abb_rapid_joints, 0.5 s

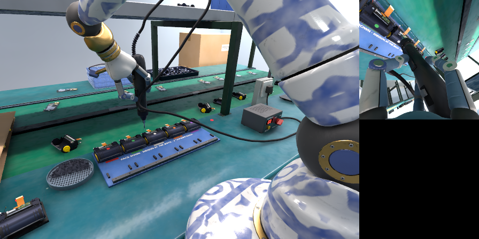R joints -8 36 11 83 -45 72 107, 599 -4 200, 12 -58 -81, 30 -76 58, 37, tips 0 -32 145, 19 12 148, -22 11 148. Torso joints 479. Base. Camera 41 283 399, 69 -57 -44, -63 -78 3
MoveAbsJ [-8.1,36.3,11.0,83.4,-45.1,71.7,106.6], vmax, fine, tool0;
g_MoveTo 36.5;
Set_thumb [0.0,-32.3,145.3];
Set_index [18.5,12.5,147.8];
Set_middle [-21.7,10.7,148.2];
Set_torso [479.0];
Set_base [0.0,0.0,0.0];

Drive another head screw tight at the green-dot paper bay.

MoveAbsJ [-8.4,22.3,13.6,107.3,-45.3,66.4,116.2], vmax, fine, tool0;
g_MoveTo 21.1;
Set_thumb [0.0,-23.6,143.3];
Set_index [2.2,1.3,138.9];
Set_middle [-4.2,1.8,139.2];
Set_base [0.1,0.0,0.0];
